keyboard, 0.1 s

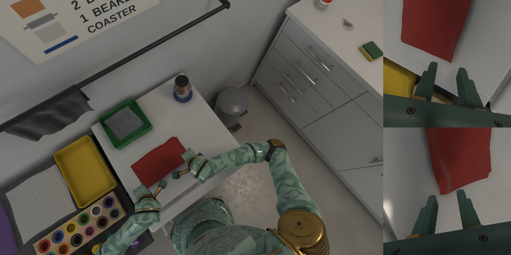R -7 874 138, -23 92 32, -58 -39 72, 30. L -180 873 2, -23 92 31, 59 38 -71, 31. Base. Camera 1795, 0 95 31, 100 0 0

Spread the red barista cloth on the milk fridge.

R> a5 w5 k1 q3 l2 L> d2 f1 w3 k1 q3 l2
